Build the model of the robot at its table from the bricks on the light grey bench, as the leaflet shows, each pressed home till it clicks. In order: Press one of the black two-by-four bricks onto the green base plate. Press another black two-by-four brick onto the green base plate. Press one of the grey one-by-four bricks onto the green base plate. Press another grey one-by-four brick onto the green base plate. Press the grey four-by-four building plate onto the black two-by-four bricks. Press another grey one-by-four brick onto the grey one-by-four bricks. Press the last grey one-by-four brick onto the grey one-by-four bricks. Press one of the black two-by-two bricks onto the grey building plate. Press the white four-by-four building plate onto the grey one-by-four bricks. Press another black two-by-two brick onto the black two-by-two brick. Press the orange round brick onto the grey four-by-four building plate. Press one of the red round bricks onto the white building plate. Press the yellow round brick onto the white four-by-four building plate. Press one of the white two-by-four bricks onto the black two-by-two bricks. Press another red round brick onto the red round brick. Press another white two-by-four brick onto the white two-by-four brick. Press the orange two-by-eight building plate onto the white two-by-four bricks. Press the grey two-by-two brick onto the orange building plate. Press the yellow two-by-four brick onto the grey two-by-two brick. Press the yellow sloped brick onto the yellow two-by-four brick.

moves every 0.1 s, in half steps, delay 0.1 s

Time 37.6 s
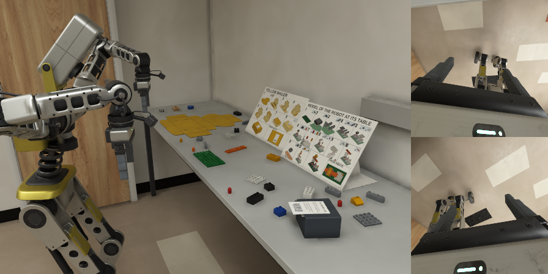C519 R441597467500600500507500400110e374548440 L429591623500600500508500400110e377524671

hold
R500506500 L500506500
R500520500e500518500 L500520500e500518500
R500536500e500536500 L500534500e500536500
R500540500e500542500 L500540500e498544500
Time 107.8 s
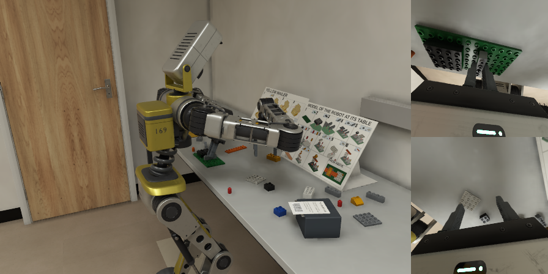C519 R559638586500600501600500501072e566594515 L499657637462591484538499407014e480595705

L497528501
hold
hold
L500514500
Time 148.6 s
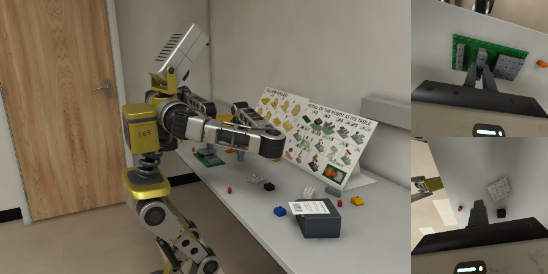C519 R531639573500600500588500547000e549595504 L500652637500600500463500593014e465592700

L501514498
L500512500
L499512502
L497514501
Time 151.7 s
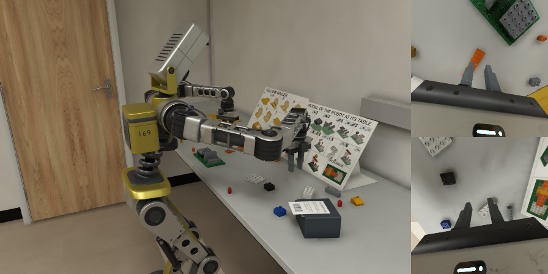C519 R586642552499600500587500550036e545592493 L526639666500600500421500561024e463584702

R601512460498498499500
R596516461 L500502500
R584520468499498497500
R555528480
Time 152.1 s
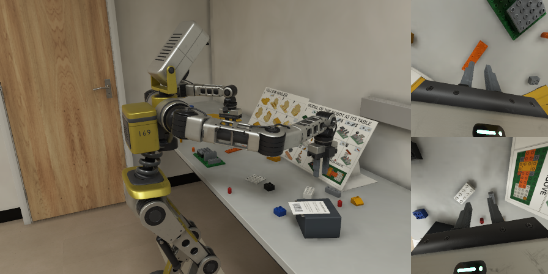C519 R608645543499600500586501551036e549592502 L529638669500600500417500556024e464584702

R529534492
R510524499
hold
hold
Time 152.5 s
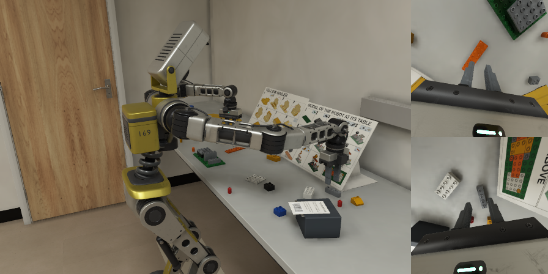C519 R615651540500600500586500551036e551594509 L529639669500600500417500556024e464584702

hold
R507526500500498500500
R514552500500496500500
R511556502
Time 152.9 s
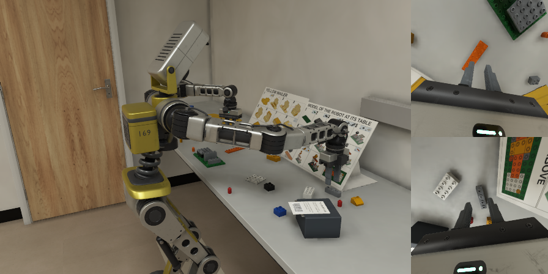C519 R616652540500600500586500552036e551594510 L529638669500600500417500556024e464584702

R504542500
R501522498
R500508500
hold
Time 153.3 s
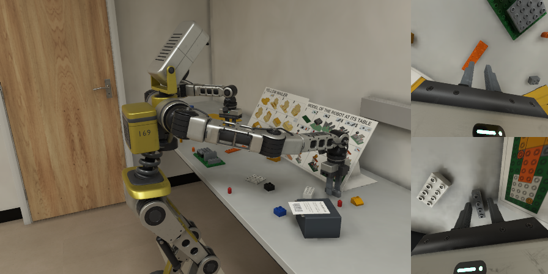C519 R617662540500600500585500553036e551598514 L529638669500600500417500556024e464584702

R500500500500500500464
hold
hold
hold
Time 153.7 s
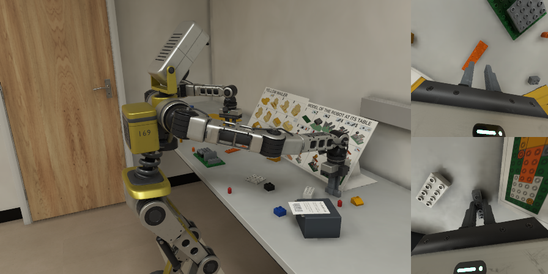C519 R617662540500600500585500553015e551598514 L529639669500600500417500556024e464584702

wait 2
R491478506500496500500
R479460515500492500500
R456460536500484500500
R433474554502474501500e489492458
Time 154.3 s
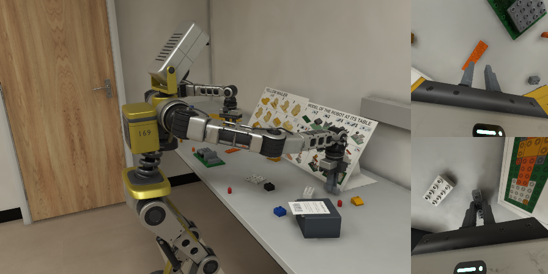C519 R615657542500600500583500556014e551597511 L529639669500600500417500556024e464584702

R420484563502470501500e488494462
R416488565499470502500
R414492569499470502500
R414494569501470503500
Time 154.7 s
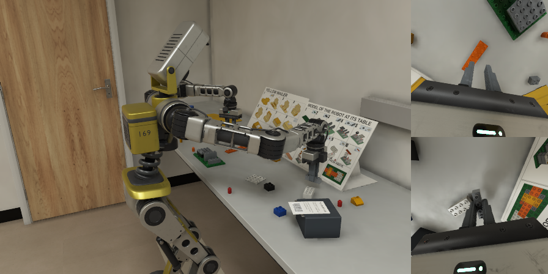C519 R599653554501600500570500571014e548596503 L529639669500600500417500556024e464584702

R412494568501470503500
R414494569502468501500
R414494569500468500500
R415494567499470502500e510502530
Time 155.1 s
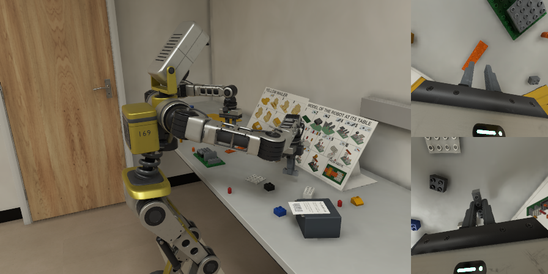C519 R580651569501600500552500585014e548597504 L529638669500600500417500556024e464584702

R417494568499470502500e513496536
R417492568502470501500e512504545
R415492567502470501500e511504550
R415494567500470500500e510506559
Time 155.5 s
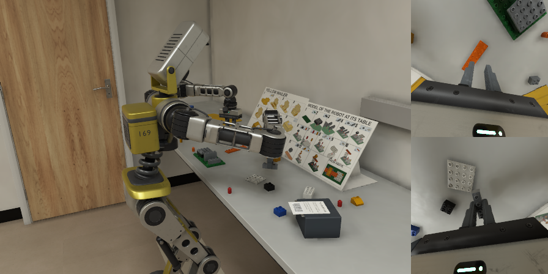C519 R561650583500600500531500595014e551598512 L529639669500600500417500556024e464584701

R417494568500470500500e510506567
R415494567499470502500
R415492567500468500500
R417492568502468501500
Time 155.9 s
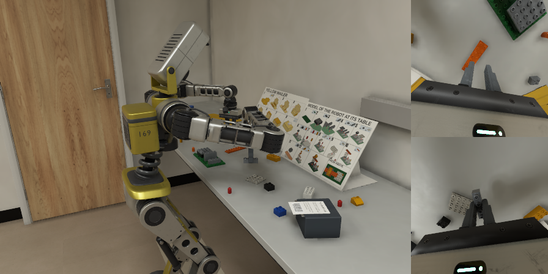C519 R543648597500600500509500600014e552599526 L529639669500600500417500556024e464584701

R417494568502470501500
R415494567500470500500
R415496567500470500500
R418498567500470500500
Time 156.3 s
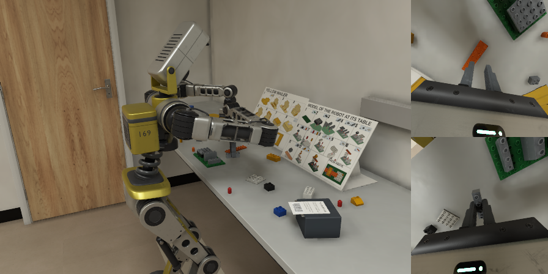C519 R524647611500600500485500599014e550600545 L529639669500600500417500556024e464584701

R423504563502472501500
R433512554502476501500
R458524533502484501500
R484532514
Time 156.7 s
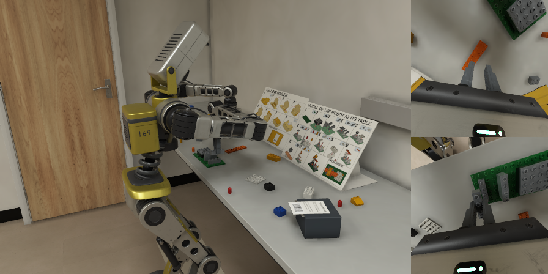C519 R507648624500600500465500594014e543600563 L529639669500600500417500556024e464584701

R499524502
R500508500500500500500
hold
hold
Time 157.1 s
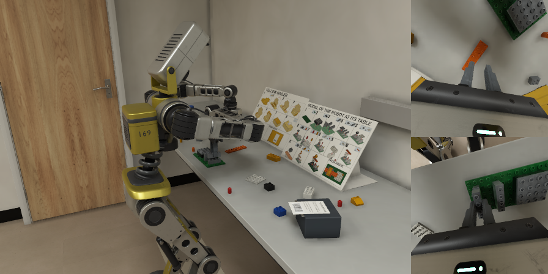C519 R505652626500600500462500593014e542602564 L529639669500600500417500556024e464584701

hold
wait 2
R501506498
R504512498
R503514499
